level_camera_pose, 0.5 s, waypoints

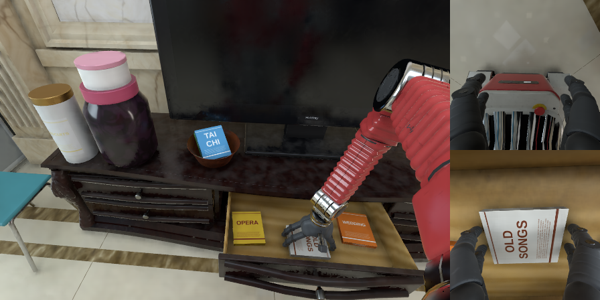R 286 733 402, 0 100 7, -100 0 9, 126, tips 18 -79 144, 18 78 144, -18 78 144, -18 -78 144. L -91 707 54, 0 100 0, 76 0 65, 126, tips 18 74 147, 18 -74 147, -18 -74 147, -18 74 147. Head -40 39. Camera 751, 0 63 78, 100 0 0
R571683351500600507400500509126t500500500i500500500m500500500r500500500 L477677264500600500576500565126t500500500i500500500m500500500r500500500 E500500

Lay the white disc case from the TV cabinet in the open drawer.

R571645347t500499499m500501499
